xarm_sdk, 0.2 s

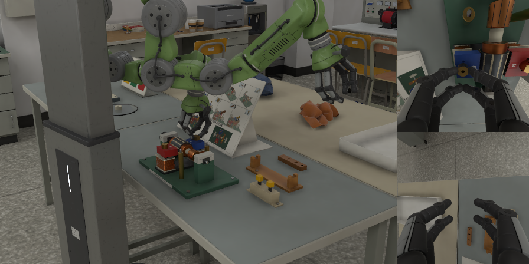R 373 -614 1122, 25 -35 -90, -94 15 -32, 41, tips 19 -29 147, 18 29 147, -18 29 147, -18 -29 147. L 246 -131 918, 4 15 -99, -96 28 0, 15, tips 19 15 146, 18 -16 146, -18 -5 143, -18 7 143. Base. Camera -820 -1282 1488, 65 68 -34, 72 -69 -2
right.set_servo_cartesian([373.2, -613.8, 1121.7, -160.4, -17.1, -104.9])
right.set_gripper_position(279)
right.move_thumb(18.5, -28.7, 146.5)
right.move_index(18.4, 28.6, 146.5)
right.move_middle(-18.4, 28.7, 146.5)
right.move_ring(-18.4, -28.8, 146.6)
left.set_servo_cartesian([246.0, -131.2, 918.1, -179.9, 9.0, -106.2])
left.set_gripper_position(100)
left.move_thumb(18.8, 15.2, 146.5)
left.move_index(18.4, -15.7, 145.6)
left.move_middle(-18.4, -4.9, 142.8)
left.move_ring(-18.4, 6.5, 143.0)
base.move(0.0, 0.0, 0.0)

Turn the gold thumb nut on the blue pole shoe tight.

right.set_servo_cartesian([373.7, -613.7, 1121.6, -160.4, -17.1, -104.9])
right.set_gripper_position(280)
right.move_thumb(18.5, -28.0, 146.5)
right.move_index(18.4, 29.0, 146.6)
right.move_middle(-18.4, 28.9, 146.6)
right.move_ring(-18.4, -29.1, 146.7)
left.set_servo_cartesian([253.8, -136.0, 918.6, -180.0, 9.0, -136.2])
left.set_gripper_position(2)
left.move_thumb(18.7, 0.5, 140.6)
left.move_index(18.4, 2.4, 138.2)
left.move_middle(-18.4, 5.0, 138.1)
left.move_ring(-18.4, -3.3, 138.3)
base.move(0.1, 0.0, 0.0)
